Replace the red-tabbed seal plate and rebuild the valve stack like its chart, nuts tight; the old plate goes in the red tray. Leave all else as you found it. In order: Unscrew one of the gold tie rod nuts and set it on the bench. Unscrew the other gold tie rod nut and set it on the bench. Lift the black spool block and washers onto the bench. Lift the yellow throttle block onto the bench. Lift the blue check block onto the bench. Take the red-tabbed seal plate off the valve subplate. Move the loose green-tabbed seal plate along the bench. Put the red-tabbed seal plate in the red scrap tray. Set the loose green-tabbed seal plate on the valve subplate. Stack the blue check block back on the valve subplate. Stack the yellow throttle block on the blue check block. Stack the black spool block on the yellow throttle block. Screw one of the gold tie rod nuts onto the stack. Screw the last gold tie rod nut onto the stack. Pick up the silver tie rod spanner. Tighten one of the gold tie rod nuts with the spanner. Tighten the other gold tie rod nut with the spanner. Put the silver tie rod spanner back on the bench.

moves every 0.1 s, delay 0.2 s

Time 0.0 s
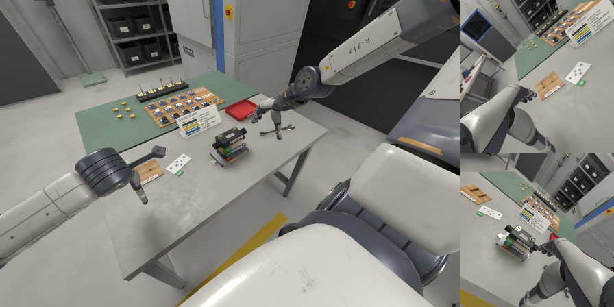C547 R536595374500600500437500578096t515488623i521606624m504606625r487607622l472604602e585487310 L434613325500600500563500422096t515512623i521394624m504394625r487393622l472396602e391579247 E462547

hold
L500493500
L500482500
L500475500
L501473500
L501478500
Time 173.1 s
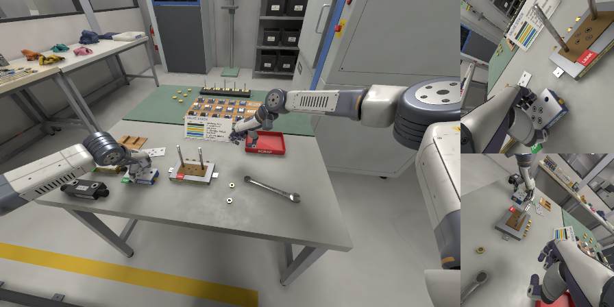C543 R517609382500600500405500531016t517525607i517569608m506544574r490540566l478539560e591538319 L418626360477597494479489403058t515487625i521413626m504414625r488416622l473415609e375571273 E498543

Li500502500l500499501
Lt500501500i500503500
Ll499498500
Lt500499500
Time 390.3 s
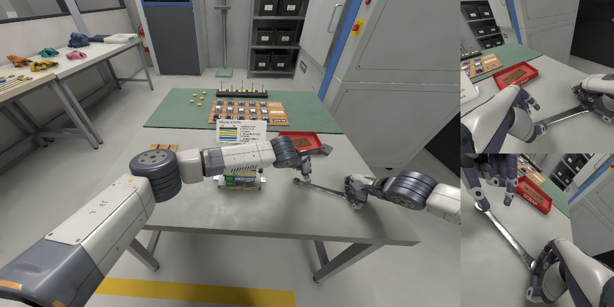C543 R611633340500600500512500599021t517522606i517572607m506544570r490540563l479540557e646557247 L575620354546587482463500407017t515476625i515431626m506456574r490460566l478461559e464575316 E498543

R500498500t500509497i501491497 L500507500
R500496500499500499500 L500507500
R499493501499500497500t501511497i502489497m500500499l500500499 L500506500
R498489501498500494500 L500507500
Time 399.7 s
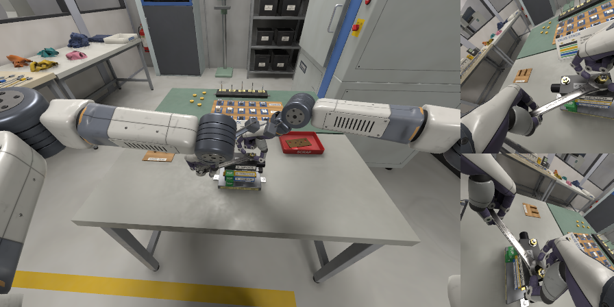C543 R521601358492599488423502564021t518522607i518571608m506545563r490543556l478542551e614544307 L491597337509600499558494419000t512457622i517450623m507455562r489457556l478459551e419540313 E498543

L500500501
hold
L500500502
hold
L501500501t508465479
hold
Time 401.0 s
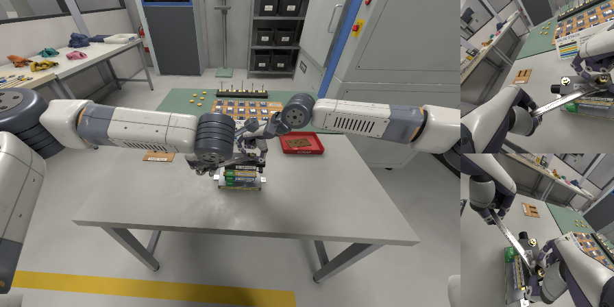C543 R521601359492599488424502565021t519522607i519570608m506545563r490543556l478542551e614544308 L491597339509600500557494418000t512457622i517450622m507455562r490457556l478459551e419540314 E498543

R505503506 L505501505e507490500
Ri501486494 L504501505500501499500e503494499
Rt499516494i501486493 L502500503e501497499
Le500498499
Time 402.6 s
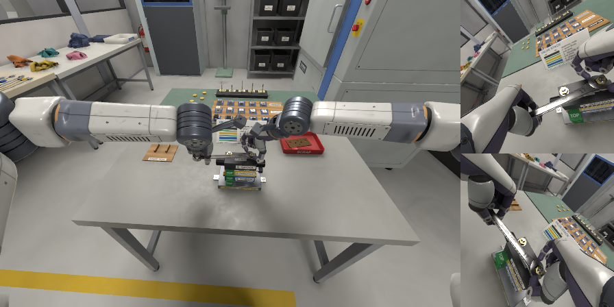C543 R522602361488599492453502588021t518522607i518570608m506545563r490543556l478542551e613540307 L486597353507600497523495403000t511457622i517450622m507455562r489457555l478459551e408539308 E498543

R500501502500518500500e493495504 L497500526500517498500e492503496
R500501502499518500500 L499500526500517499500
R501501502499517500500 L501500527500517499500
R501501502500517500500 L502500527500518499500
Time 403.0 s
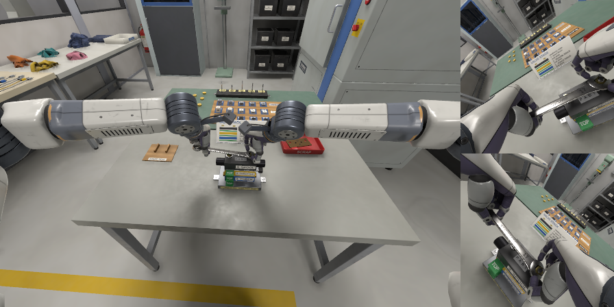C543 R522602361487599495474501597021t517522607i518570608m506545563r490543556l478542551e611539308 L485597361507600495501495400000t512458622i517451622m507455562r489457555l478459551e405540307 E498543

R501501502500518500500 L504501527500518499500
R501501502500518500500 L506500526500518499500
R501501502500517500500e487495507 L507501526499518499500t508464479
R501501502499517500500 L509501525499517499500
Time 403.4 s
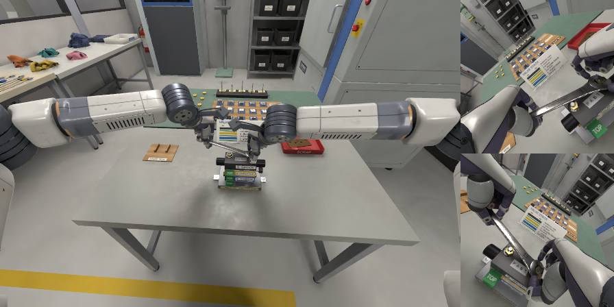C543 R522602362486599499503501600021t517522607i518570608m506545563r490543556l478542551e606538312 L487597372505600494472495404000t512459622i518452622m507455562r490457555l478459551e406543308 E498543

R501501502499518500500 L510501525500517499500i507531477
R501501502500518500500 L512501525500518499500
R501501502500517500500 L514501524499518499500
R501501502500517500500 L515501523499518499500
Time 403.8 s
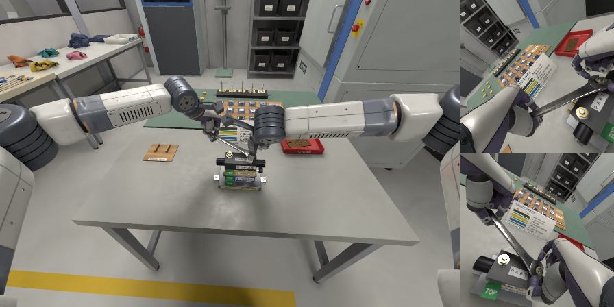C543 R522602362486599503529501596021t517522607i518570608m506545563r490543556l478542551e601537315 L490597381503600492449495414000t512459622i518452622m507455562r490457556l478459551e413547312 E498543

R501501502499517500500e483497507 L516500522500518500500
R501501502499518500500 L518501521500518500500t508463478
R501501501500518500500 L519501521499518500500
R501501501500517500500 L520501519499518500500
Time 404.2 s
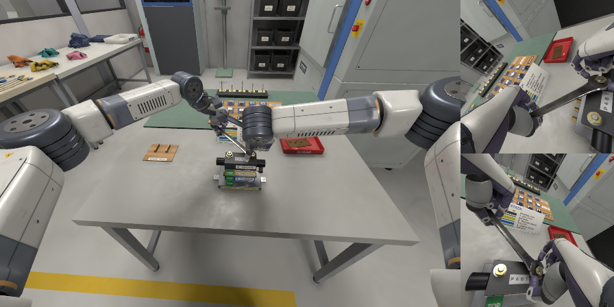C543 R522602363487599505549502587021t517522607i518570608m506545563r490543556l478542551e596536317 L495597388501600492431495428000t512459622i518453622m507455562r490457556l478459551e420550315 E498543

R502501501499515500500 L520501516499516499500t508462478
R502501501499513500500 L517501513499513499500
R501501501500508500500 L513501510500509500500
R501501501500503500500
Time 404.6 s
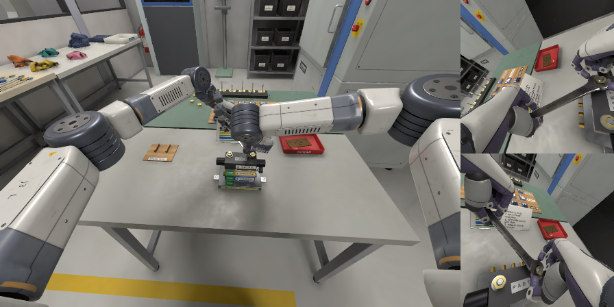C543 R523602363489599508568502573021t517522607i518571608m506545563r490543556l478542551e590537319 L502597394500600491416495446000t512460623i518454621m507455562r490457556l478459551e436554319 E498543

Rt501517493i501485493 L505501504t508462478i506527481
hold
hold
R501501500499498501500 L501501502499498500500i506528480
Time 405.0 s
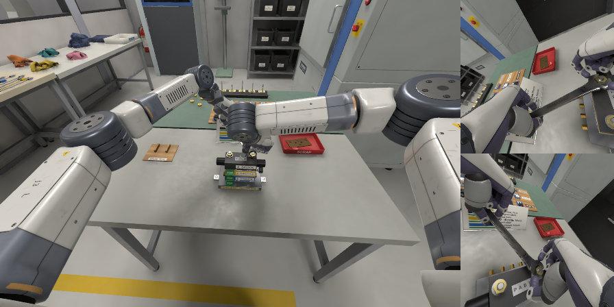C543 R523602363489599509572501569021t516522607i517571608m506545563r490543556l478542551e588537320 L504597396499600492413495451000t512460623i518453621m507455562r490457556l478459551e442554320 E498543

R501501500499495501500e503496498 L498501500499496500500
R501501499500493500500e503497498 L494501498499494500500e486495498
R501501499500493500500 L493500496499493500500
R502501500500494500500 L493499496499494500500
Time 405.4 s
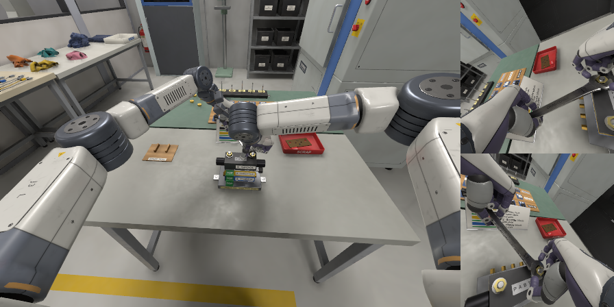C543 R522602363488599508568502573021t516522607i517571608m506545563r490543556l478542551e589536319 L503598394500600492416496446000t512459622i518453622m507455563r489456556l478458551e437554319 E498543

R502501500500496500500 L496499498499496500500
R502501500500499500500 L499499500499499500500
R502501500500501500500 L501499502499501500500
R501501500500502500500
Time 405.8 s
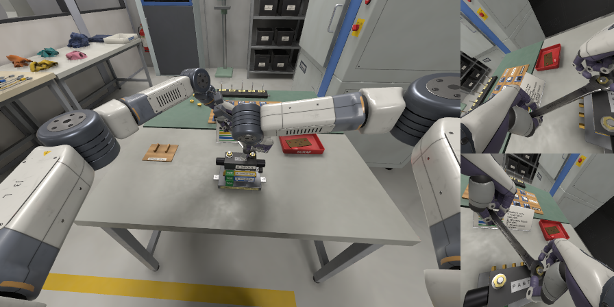C543 R522602363488599508564502577021t517522607i517571608m506545563r490543556l478542551e590536319 L501597393500600492419495442000t512459622i518453622m507455563r489456556l478458551e434552319 E498543

R500501501 L499499502499501500500
R499500502 L498499503
R498500503t502518493i503484493 L497499504t510463479
R498500503 L495498504
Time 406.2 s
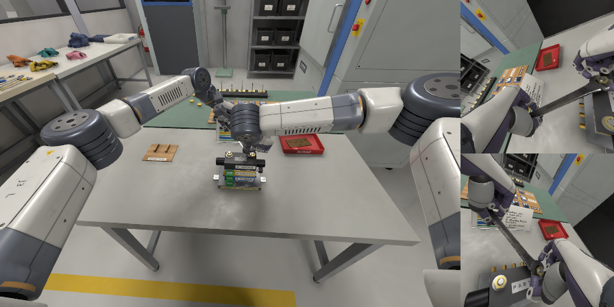C543 R522601363488599508565502576021t517522607i517571608m506545563r490543556l478542551e589536319 L501597394500600492418495443000t512459622i518453622m507455563r489456556l478458551e435553319 E498543

R497499504 L494498504
R496499504t501518493 L494497504
R496499505 L494497505
R496499505 L495497505i506529479
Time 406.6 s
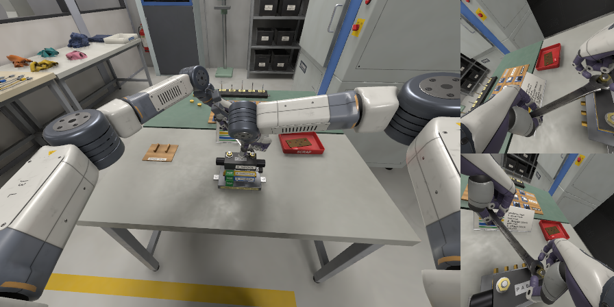C543 R520601365488599508565502576021t517522607i517571608m506545563r490543556l478542551e588536320 L499597395500600492418495443000t512459622i518453622m507455563r489456556l478458551e436553319 E498543

R496498504 L495497504
R496497501500497500500 L493496501499498499500
R497496499500495500500 L491496497499495499500
R496496498499492499500 L487496493499492499500
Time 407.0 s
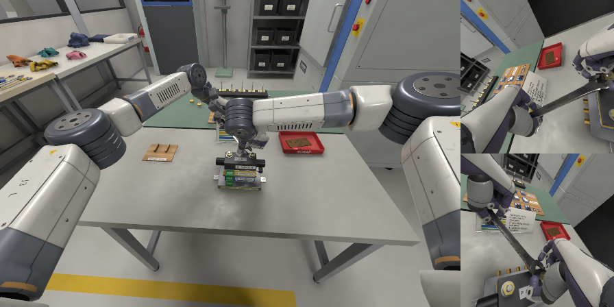C543 R518600366488599508564502576021t517522607i517571608m506545563r490543556l478542551e586536320 L497596397500600491418495443000t512459622i518453622m507455563r489456556l478458551e435552319 E498543

R495497498499490499500e503495498 L484497491499490499500
R494498498500488499500e503496498 L481498489499488499500
R494499498500487499500e505498498 L480499487499487499500
R493500498499486499500e505499498 L480499486499487499500
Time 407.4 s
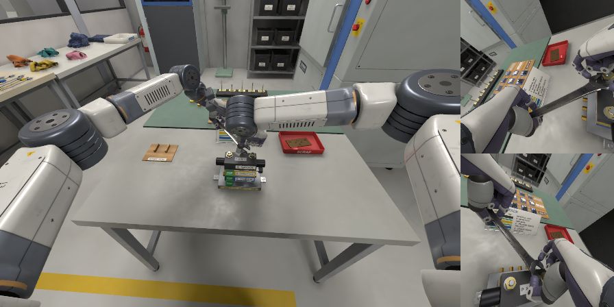C543 R517599366488599506556502583021t517522607i517571608m506545563r490543556l478542551e587535320 L492595394502600491425495434000t512459622i518453622m507455563r489456556l478458551e428552317 E498543

R493500498499486499500 L481500486499487498500
R494500498500486499500 L482500484498487498500t510464479i507530478
R494499498500487499500 L482499484498487498500e475489487
R493499497500487499500 L483500483499486499500e477488487
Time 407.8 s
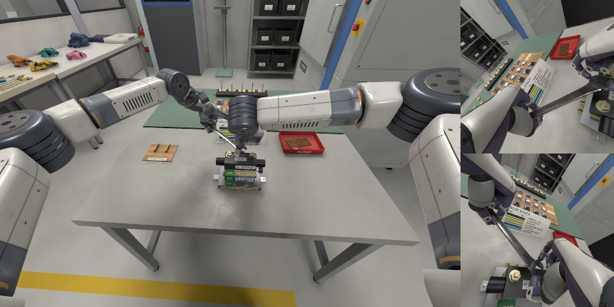C543 R514599365489599503539502592021t517522607i517571608m506545563r490543556l478542551e588534319 L485595388505599491439496421000t512459622i518453622m507455563r489456556l478458551e414550312 E498543

R493499497500487499500 L483500483499486499500e478493487
R493499498500486500500 L484500483499487498500
R493499499499486499500 L485500483499487498500
R494500499500487499500 L486500483499487499500
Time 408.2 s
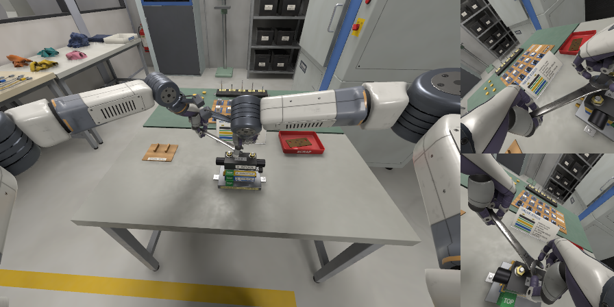C543 R510598364490599500519502598021t517522607i517571608m506545563r490543556l478542551e590534318 L477595380509599492457497410000t512459622i518453622m507455562r489456556l478458551e402546305 E498543

R494499498500487499500 L487500482499487499500
R494500498500487499500 L488500482499487499500
R493500498500487499500e502499499 L489499481499487498500
R493500498500487499500e502498499 L489500481499487498500
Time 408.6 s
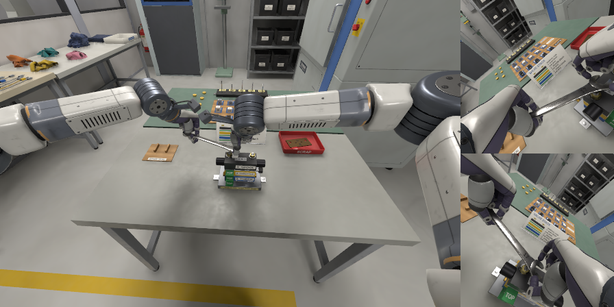C543 R508598363492600498499502600021t517522607i517571608m506545563r490543556l478542551e592535318 L472595373512599494475497403000t512459622i518453622m507455563r489456556l478458551e395544300 E498543

R493499498500487499500 L490500481500487498500
R494499498500487499500 L491500481500487499500
R494499498500488500500 L492500482499487499500
R494499498501488500500 L493500482499487499500e493495492
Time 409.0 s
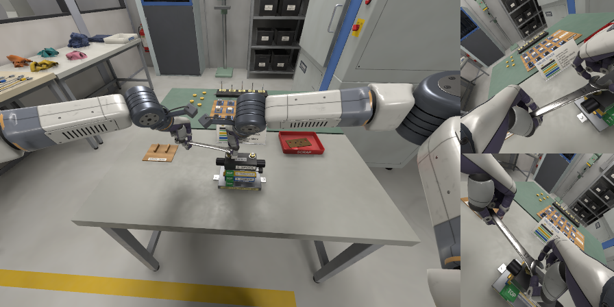C543 R505598362494600496480502598021t517522607i517571608m506545563r490543556l478542551e592535318 L468596365514599497494497400000t512459622i518453622m507455562r489456556l478458551e390544295 E498543

R494500498501487499500 L494500481500487498500
R493500498500487499500 L494500480500487498500
R493499498500487499500 L495499481500488498500
R492500497501488499500e500498500 L495500482500488499500
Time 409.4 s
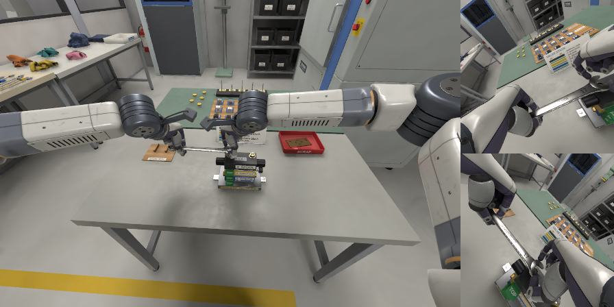C543 R502597361496600496462502593021t517522607i517571608m506545563r490543556l478542551e593536318 L465596357516599499513497401000t512459622i518453622m507455563r489456556l478458551e387542292 E498543

R492501496501489500500 L495501482500489499500
R491503494500492500500 L494503483500492499500
R491505493500495500500 L493505485500494499500
R492506493500497500500 L494506489
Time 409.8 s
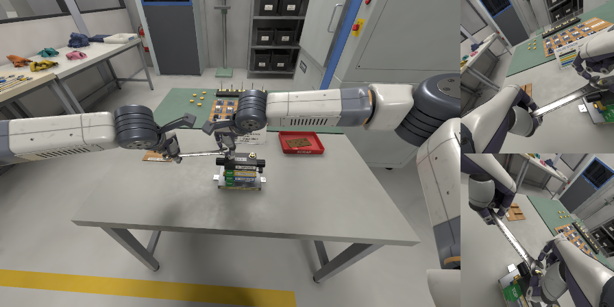C543 R499598360498600496448502585021t517522607i517571608m506545563r490543556l478542551e592536318 L463597349517599503528498404000t512459622i518453622m507455562r489456556l478458551e385542290 E498543

R494506494500498500500 L495506492
R497505497 L497505496499500499500
R499504499 L499504499
R500503500 L500502500
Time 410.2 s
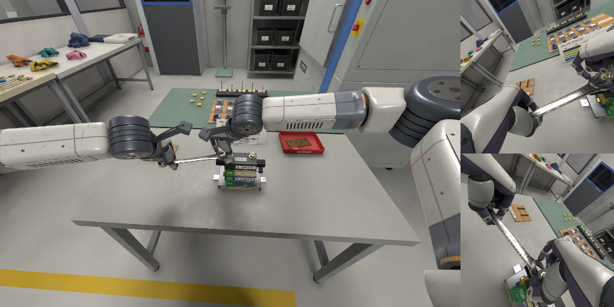C543 R496600357498600496445502584021t517522607i517571608m506545563r490543556l478542551e591537319 L461599346517598503531497405000t512459622i518453622m507455563r489456556l478458551e383544288 E498543

hold
hold
hold
hold
hold
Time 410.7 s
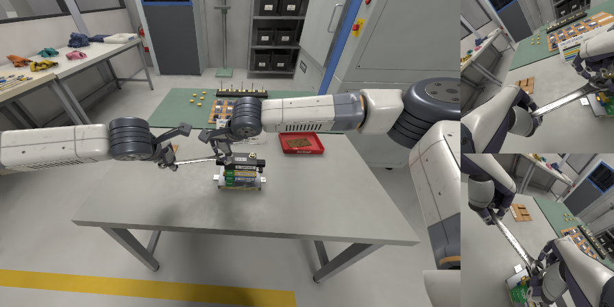C543 R496601357498600496445502584021t517522607i517571608m506545563r490543556l478542551e591538319 L461600346517598502531497405000t512459622i518453622m507455563r489456556l478458551e383544288 E498543

L500499499t511464480
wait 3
R502501502501501499500 L502501502501500499500
R505502503 L504502505501501499500
R505502504 L505502506501501499500
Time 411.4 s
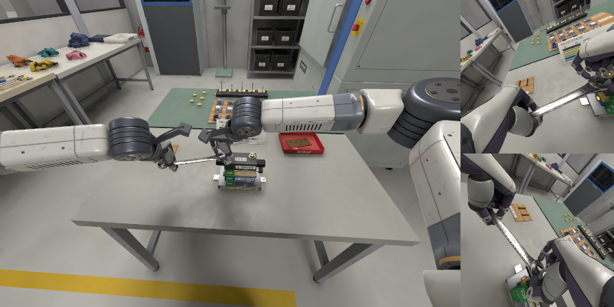C543 R496601357498600496446502584021t517522607i517571608m506545563r490543556l478542551e591538319 L461600346518598503531497405000t512459622i518453622m507455562r489456556l478458551e383544288 E498543

R505502505 L505501505
R504501504500499500500 L505500502500499499500
R504500503500498500500 L505499500500498499500
R504500501501496500500 L506499496500496499500
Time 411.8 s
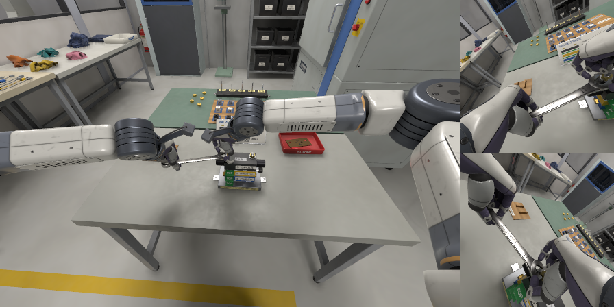C543 R498601359499600497446502584021t517522607i517571608m506545563r490543556l478542551e592538318 L463601348518598503531498405000t512459622i518453622m507455563r489456556l478458551e385545290 E498543

R504500499501494500500 L507499491500493499500e508495507
R504500499500490500500 L509499486500490499500
R503500500500487500500 L510499483501487500500
R504500500500486500500e507501497 L512500483500486500500
